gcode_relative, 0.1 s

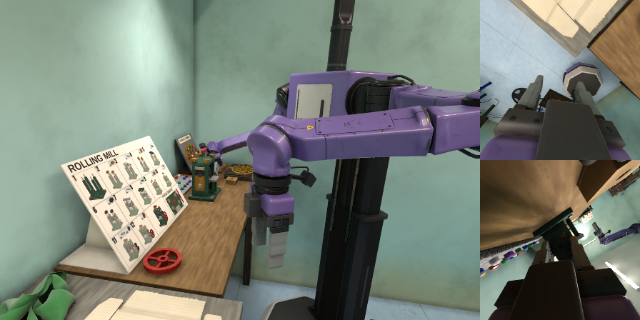R 370 -400 59, 30 89 -35, -81 43 39, 42. L 438 370 155, 0 1 -100, 0 -100 -1, 65. Base. Camera 649 790 452, -32 -91 -25, -95 32 4

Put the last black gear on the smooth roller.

T1 G91 G1 X1.1 Y1.5 Z-0.2 A-0.2 B-0.5 C0.0 S30.0
